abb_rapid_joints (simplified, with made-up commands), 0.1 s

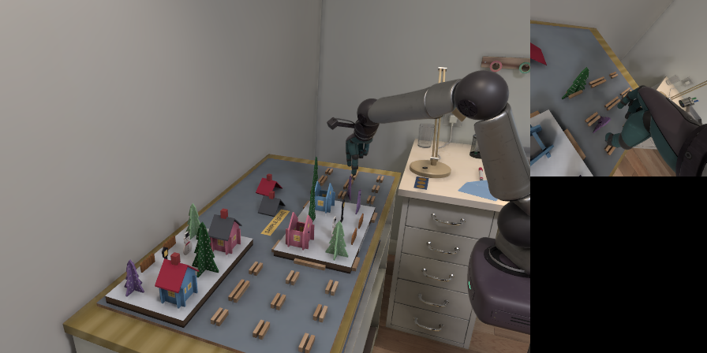R joints -28 29 -63 97 4 40 38, 521 -235 122, -1 0 -100, 41 -91 -1, 37, tips 16 11 125, 15 82 126, 6 43 74, -10 40 66, -21 39 60. Torso joints 541. Base. Camera 282 1044 631, 36 -85 -39, -92 -39 0
MoveAbsJ [-27.9,29.3,-63.1,96.6,4.3,39.6,38.3], v10, fine, tool0;
g_MoveTo 36.5;
Set_thumb [15.6,11.3,124.7];
Set_index [15.2,82.2,125.7];
Set_middle [6.4,43.3,74.0];
Set_ring [-10.0,40.3,66.3];
Set_little [-21.2,38.9,59.6];
Set_torso [541.3];
Set_base [0.0,0.0,0.0];

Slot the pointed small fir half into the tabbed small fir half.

MoveAbsJ [-27.8,32.7,-64.2,95.9,5.2,40.3,42.6], v150, fine, tool0;
g_MoveTo 36.9;
Set_thumb [15.5,10.5,124.7];
Set_index [15.3,82.9,125.6];
Set_middle [6.4,43.9,73.4];
Set_ring [-10.1,40.2,65.8];
Set_little [-20.9,38.8,59.6];
